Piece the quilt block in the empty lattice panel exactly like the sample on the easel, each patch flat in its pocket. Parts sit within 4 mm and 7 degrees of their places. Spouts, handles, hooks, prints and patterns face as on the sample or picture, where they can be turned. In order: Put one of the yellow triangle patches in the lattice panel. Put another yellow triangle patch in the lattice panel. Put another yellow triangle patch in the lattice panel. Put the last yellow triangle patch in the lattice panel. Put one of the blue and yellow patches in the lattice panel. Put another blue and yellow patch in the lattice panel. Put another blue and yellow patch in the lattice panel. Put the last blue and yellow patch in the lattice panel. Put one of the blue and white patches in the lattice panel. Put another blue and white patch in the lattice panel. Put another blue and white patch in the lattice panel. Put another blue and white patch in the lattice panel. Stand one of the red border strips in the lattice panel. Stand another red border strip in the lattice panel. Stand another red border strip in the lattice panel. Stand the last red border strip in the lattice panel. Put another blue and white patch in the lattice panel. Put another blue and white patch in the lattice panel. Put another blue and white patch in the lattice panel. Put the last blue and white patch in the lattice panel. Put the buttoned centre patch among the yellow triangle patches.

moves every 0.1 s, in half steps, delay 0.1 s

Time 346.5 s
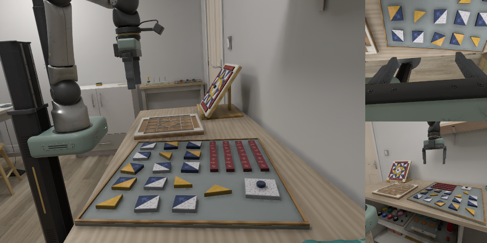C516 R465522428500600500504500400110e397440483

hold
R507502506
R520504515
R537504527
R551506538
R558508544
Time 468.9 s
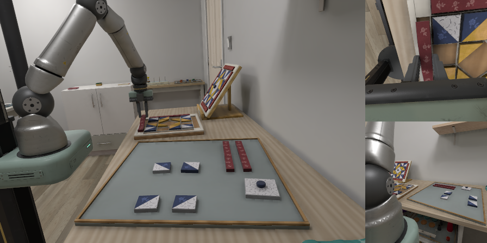C516 R449574537500600500600500503023e429456472

hold
R500504500500498500500
R500512500
R499518498
R499518498
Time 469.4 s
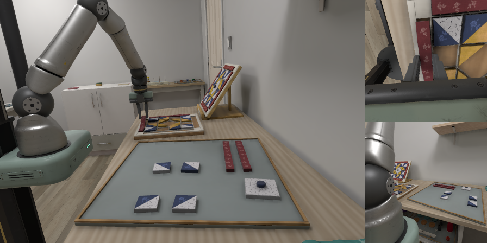C516 R449575537500600500600500504023e429457473

R500518500
R500518500
R500514500
R500508500500500500504
hold
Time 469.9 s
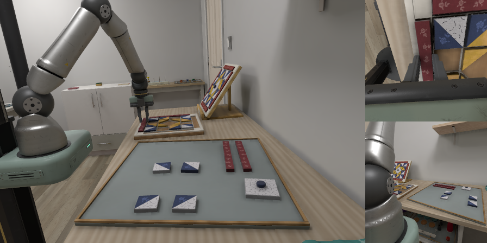C516 R449580537500600500600500504023e431459475

R500498500
R501480497
R504462494500500500507
R517454475500502500500
R534456454500504500500
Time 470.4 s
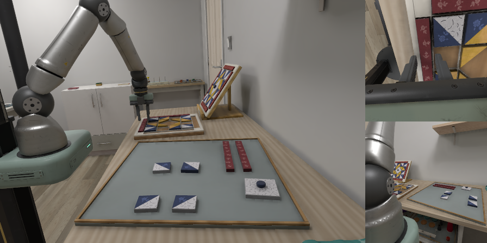C516 R449576537500600500600500504034e430457473

R546470433
R556486420500502500500
R559496414500504500500
R561498413
R561500413500502500500
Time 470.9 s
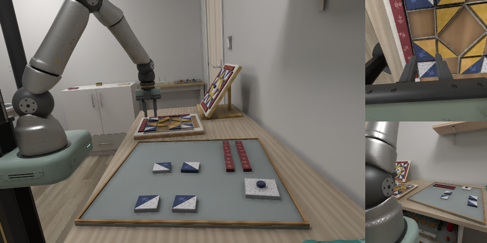C516 R463569518500600500600500501034e428451459

R559500414500504500500
R559500414
R561500413500502500500
R561500413498504501500
R559500414
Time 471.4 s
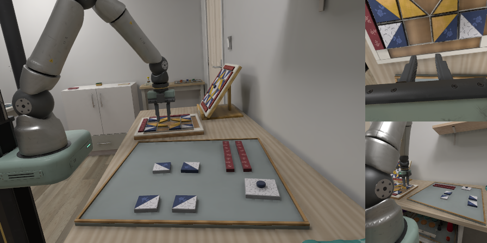C516 R480569494500600501600500498034e430451446

R561500413499502498500
R561500413499504498500
R559500414
R559500414500502500500e520520453
R561500413500504500500
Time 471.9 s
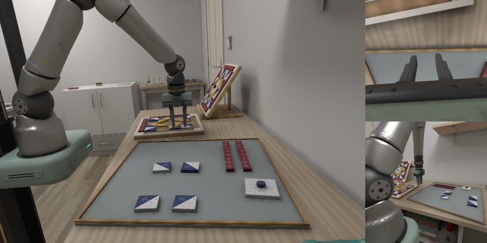C516 R496569470500600500600500495034e435454435

R561500413
R560500415500502500500
R559500414499504498500
R559502414499504498500
R559500414
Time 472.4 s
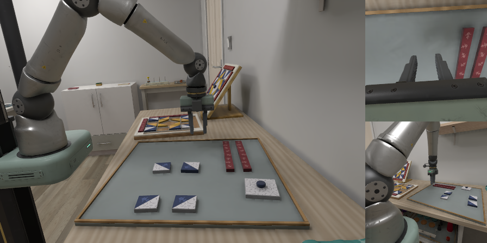C516 R513569445500600500600500492034e441461424

R561498413500504500500
R558496416
R548494432500502500500
R536492448499504498500
R522492470
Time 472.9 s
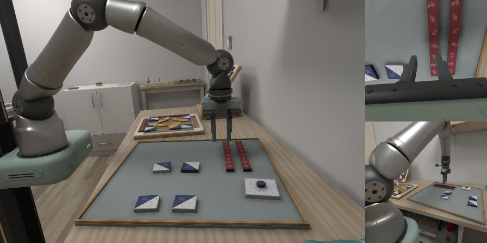C516 R529568423499600500599501489034e448471415

R509494487
R503498497
R502500499500500500500
hold
hold
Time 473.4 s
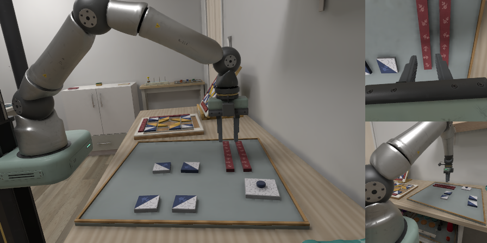C516 R532567418500600500599500488034e449473413

R498536501
R498568501
R500568500
R501550502
R501532502
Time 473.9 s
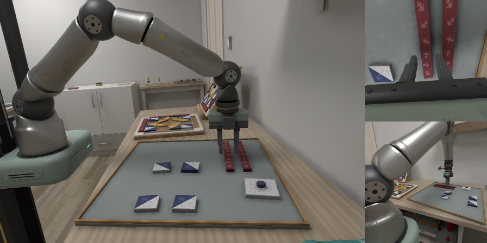C516 R532578419500600500599500488034e452478413

R500518500
hold
hold
R500500500500502500486
hold
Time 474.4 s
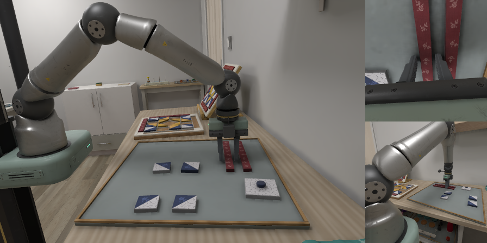C516 R532583419500600500599500488034e453480412

hold
hold
R501498502
R501484513
R503466525
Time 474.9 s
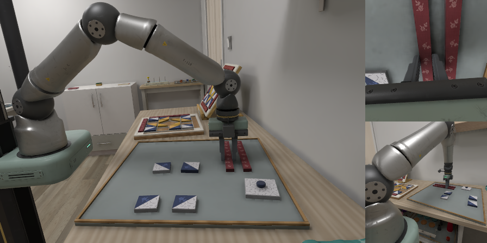C516 R532583419500600500599500487023e453480413

R505448540
R507438549
R509434562
R509436573
R511440581
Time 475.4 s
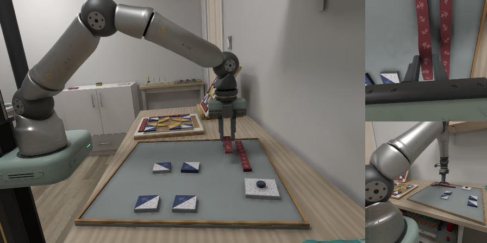C516 R534568430500600500599500487023e451474419

R510444584
R508448575
R505456568500502500500
R497470572e502496528
R491480577500502500500
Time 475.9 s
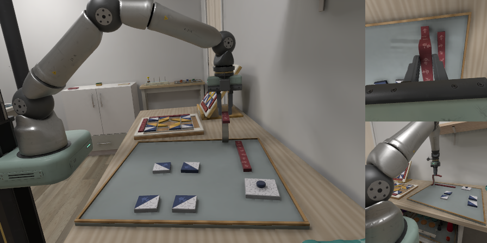C516 R536553452500600500599500487023e451470430

R486486570
R483488565
R479492565
R473494572
R470494579
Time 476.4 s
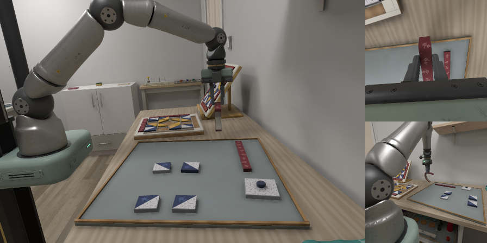C516 R532549471500600500599500486023e450468439

R469490582
R470488579500498500500
R469484578500496500500
R469482578501496502500
R470482579501496502500
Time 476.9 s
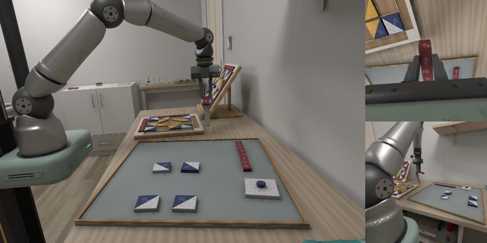C516 R523546493500600499599500487023e448466448

R472482579500496500500
R473484576500496500500
R478488567502496499500
R482494561502496499500
R483498563500496500500
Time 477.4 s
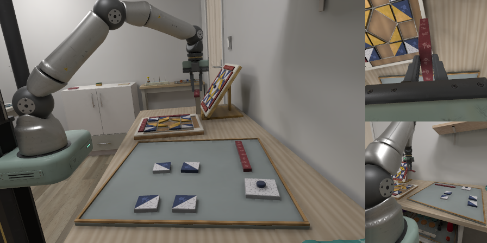C516 R516542514500600500600500491023e446466459

R485504568500496500500
R488510569500496500500
R490514570500496500500
R494520569500496500500
R496524563500496500500
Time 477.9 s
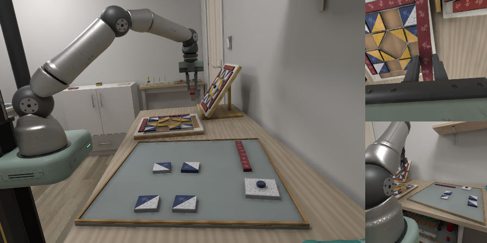C516 R512543533500600500600500495023e448472470

R498522563500496500500
R498518563502496499500
R498514558500494500500
R500508548
R503504531500496500500
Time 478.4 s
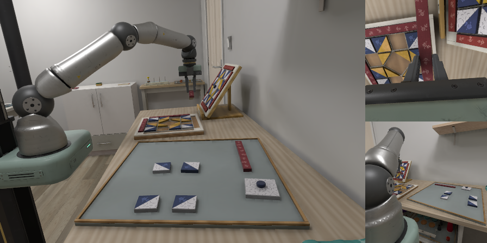C516 R511548550500600500600500499023e450483484

R505500515502496499500
R503496512
R501496513500498500500
R501498497
R502506479500498500500
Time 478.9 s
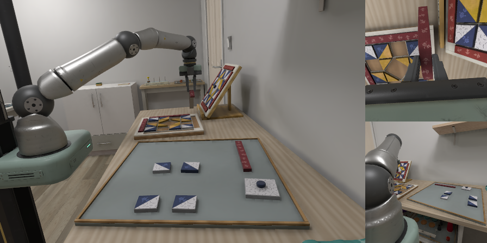C516 R511548556500600500600500502023e450489490

R503514459
R504526446e510464445
R500530438e508464441
R500532438
R501536440
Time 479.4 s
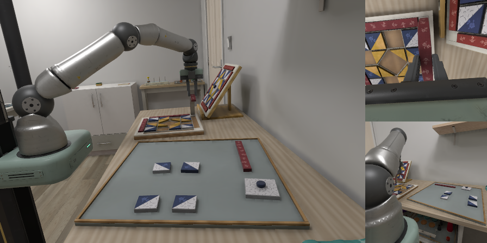C516 R512554544500600500600500503023e452481478

R504538441
R502540442
R501542445
R502540451
R501536458
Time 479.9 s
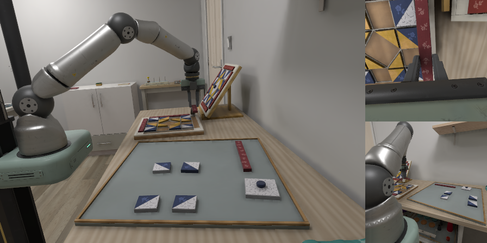C516 R512564528500600500600500503023e453476467

R500532467
R501530473
R501524482
R501516488
R499508494
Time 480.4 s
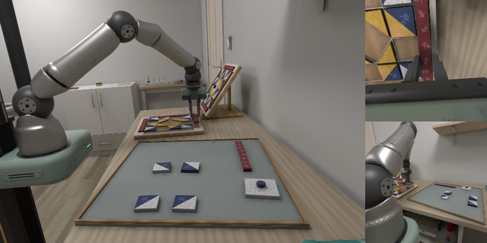C516 R513573520500600500600500503023e454476462

R499502498
hold
hold
R500506500
R502512499500498500500
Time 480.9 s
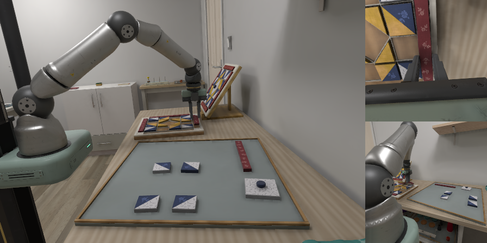C516 R513574519500600500600500503023e454476462

R502518499
R500520500
R498520501
R500518500
R500512500
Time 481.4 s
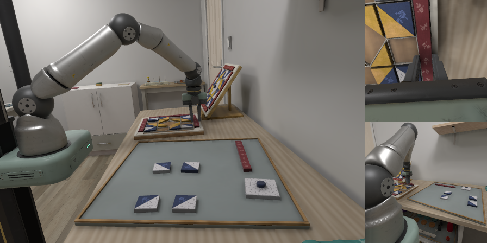C516 R513579519500600500600500504023e455478463

R500508500500500500510
R500504500500500500504
R502498499
R502480499
R501462493500500500507
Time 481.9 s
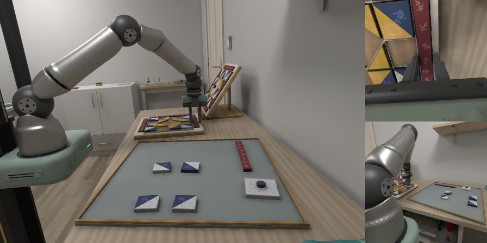C516 R513581519500600500600500504027e456479463

R507452473500502500500
R516454449500504500500
R522468424500504500500
R527486409500504500500
R530496403
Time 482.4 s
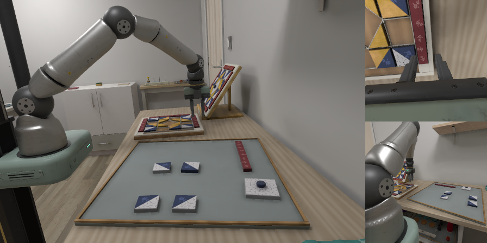C516 R516570508500600500600500501034e453473456

R529498401500504500500e505498443
R529500401
R529500401500504500500
R530500403
R529500401498504501500
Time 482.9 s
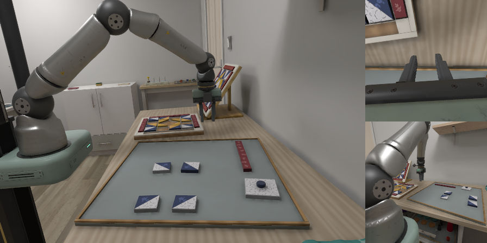C516 R525569481500600500600500498034e453472440

R529502401498504501500
R530500403500504500500
R530500403
R530500403500504500500
R529500401
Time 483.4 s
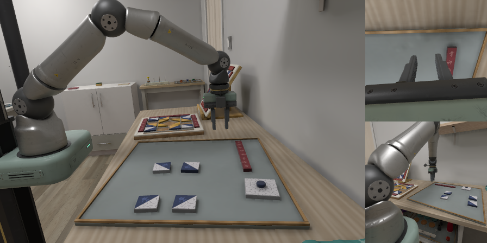C516 R533569453500600500600500495034e454474428

R529500401499504498500
R528500403500504500500
R528498408500504500500
R523494421
R517490442499504498500
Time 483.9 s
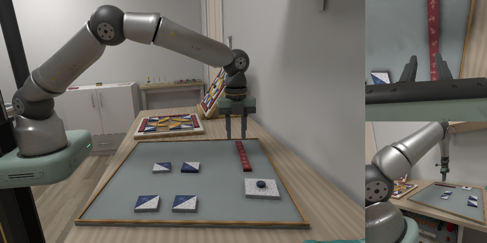C516 R541569426500600500600500491034e456481418

R511492466
R506496484
hold
R499498498
hold
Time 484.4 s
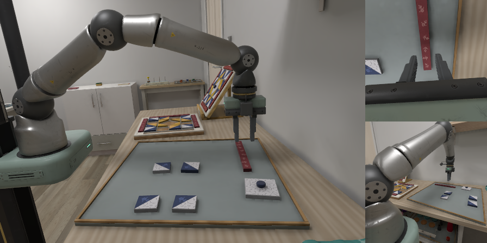C516 R544567417500600500599500489034e457484415

hold
R500536500
R500568500501502502500
R500570500
R499550503
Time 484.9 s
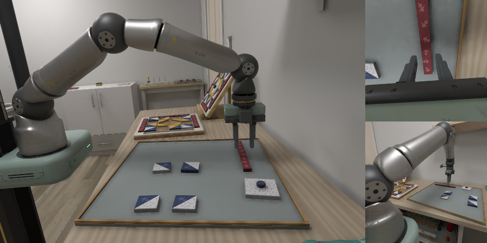C516 R544575417500600500599500489034e458487414

R499530503499500498500
R500518500
hold
R500502500
R500500500500500500486
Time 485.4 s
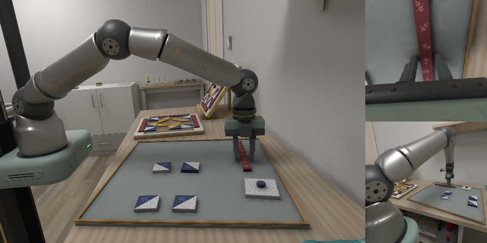C516 R544583417500600500599500488034e460490414

hold
hold
hold
R501498502
R502486508
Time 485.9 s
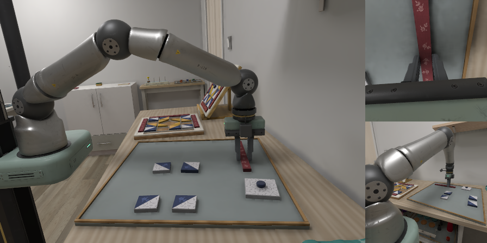C516 R544583417500600500599500488023e460490414

R501472517
R502458523
R504450527
R506444532500498500500e495482513
R505442540e497484517
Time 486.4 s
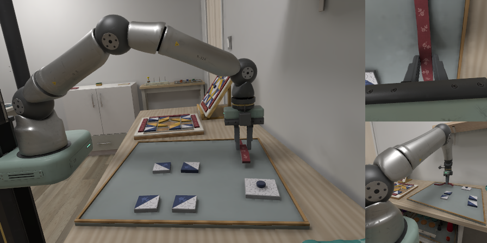C516 R544574422500600500599500488023e459486417

R506442546500502500500e496482526
R504440553500504500500e498482529
R504444547
R506446541500504500500
R499456547500516500500
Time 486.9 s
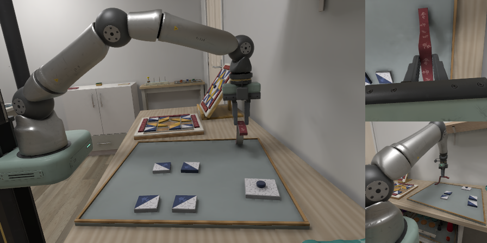C516 R546558435500600500599500488023e458481423

R492466554500528500500
R487470552500532500500
R487474548501532502500
R484480547501532502500
R480486549500532500500
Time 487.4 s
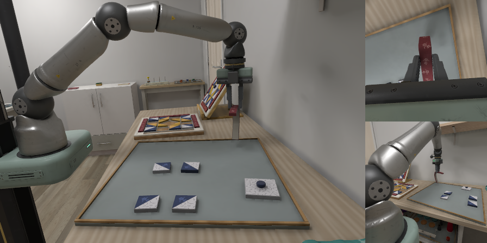C516 R543548448500600500593500464023e456476431

R474490554500534500500
R472494554500538500500
R470496555500538500500
R468496554500536500500
R467498553500536500500
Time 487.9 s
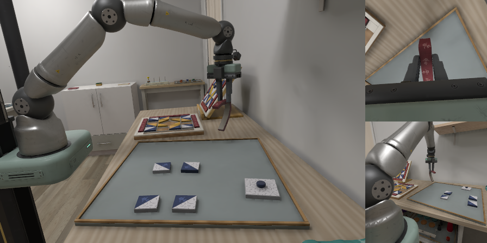C516 R536545463500600500576500435023e451469439

R465500553500536500500
R462500557500536500500
R463498559500536500500
R461500559500538500500
R462500557500536500500
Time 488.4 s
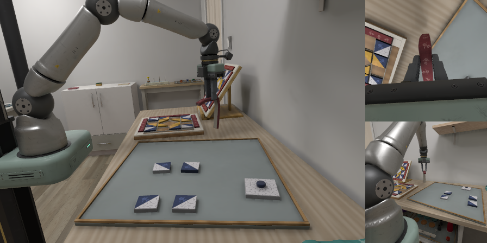C516 R526545478500600500549500413023e445463447

R460502551501534502500
R460506542501532502500
R458508543500532500500
R456508544500532500500
R454512534500526500500
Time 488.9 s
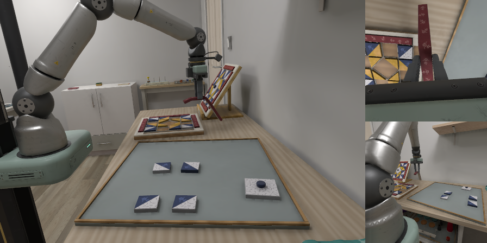C516 R515546492500600500517500402023e439458454

R450516521500516500500
R445522510500508500500
R444528502
R440532499
R438534500
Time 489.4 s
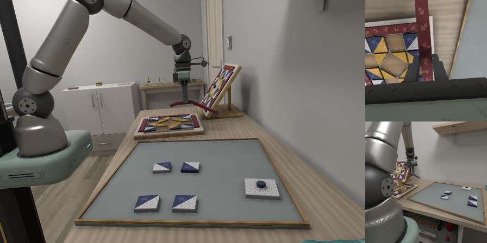C516 R501552497500600500503500400023e431453456

R440536499
R442538498
R442540498
R446540498
R451538498
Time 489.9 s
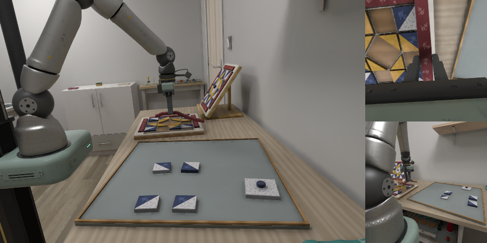C516 R484562497500600500503500400023e424449456

R457536498
R466534498e504502498
R473530499
R482524499
R489516501
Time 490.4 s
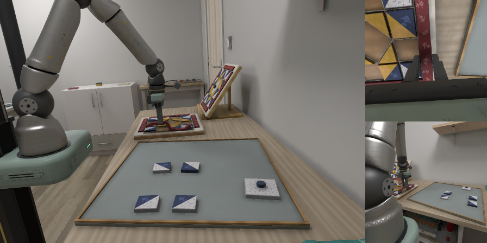C516 R473572496500600500503500400023e424448457

R496508500
hold
hold
R500506500
R498512501
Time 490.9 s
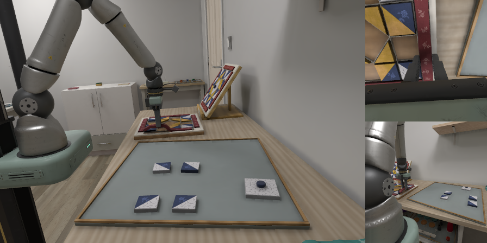C516 R472574496500600500503500400023e424449458

R498518501
R500520500
R500520500
R500516500
R500512500
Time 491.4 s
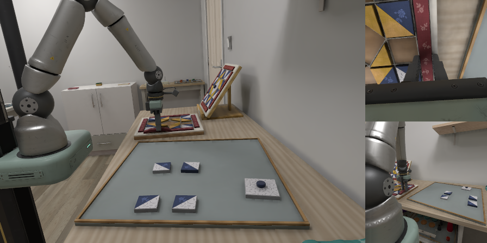C516 R472579496500600500503500400023e427451459

R500508500500500500504
R500504500
R500498500
R501482497
R500464491500500500535
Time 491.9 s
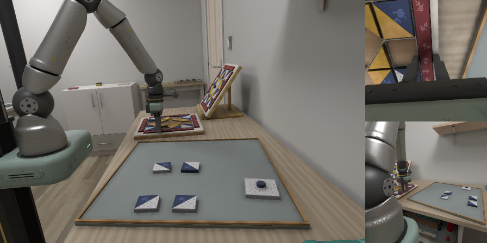C516 R472580497500600500503500400027e428451460

R502454471
R505454447500502500500
R510468421
R511484405500502500500
R513494398
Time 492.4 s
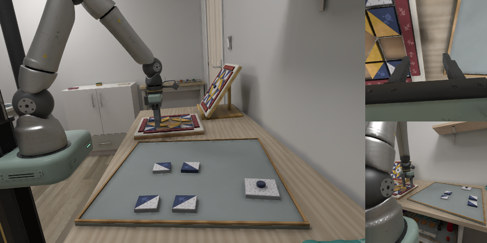C516 R473570485500600500502500400062e420446452

R510498397500502500500
R510500397
R513502398
R513500398500502500500
R513500398
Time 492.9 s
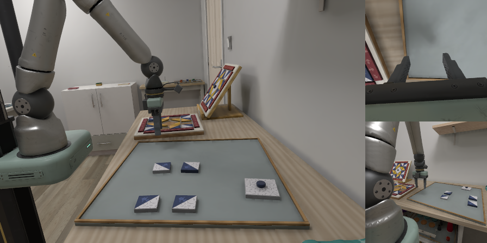C516 R476569457500600500501500400062e417444441

R513500398498502501500
R511500398498502501500
R511502398
R512508400500502500500
R510522416
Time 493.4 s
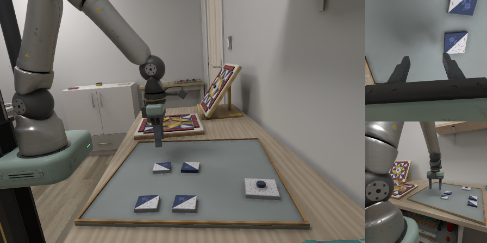C516 R479569428500600500499500400062e418445431

R507534438
R504534465
R502528486499502498500
R500514496
hold
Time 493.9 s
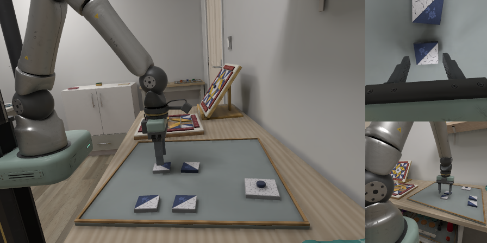C516 R481577413500600500498500400062e424449424

R500500500
hold
R500502500
R498516501
R499528503498502501500
R501526502
